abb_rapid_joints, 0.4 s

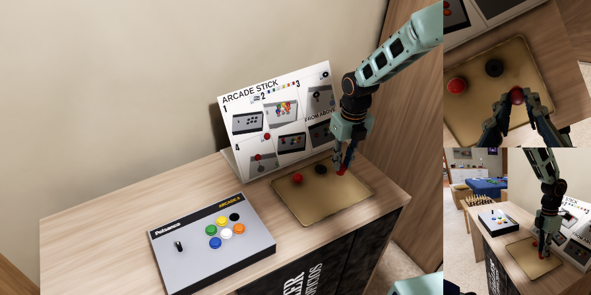R joints -4 38 2 105 -2 37 2, 515 43 88, 0 0 -100, 8 -100 0, 24. Torso joints 343. Base. Camera -114 461 817, 74 -6 -67, -17 -98 -10
MoveAbsJ [-3.8,38.1,1.8,105.1,-1.9,36.8,2.3], vmax, fine, tool0;
g_MoveTo 23.7;
Set_torso [342.9];
Set_base [0.0,0.0,0.0];

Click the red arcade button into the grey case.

MoveAbsJ [-9.4,32.4,5.0,105.5,-3.7,42.5,1.5], vmax, fine, tool0;
g_MoveTo 15.4;
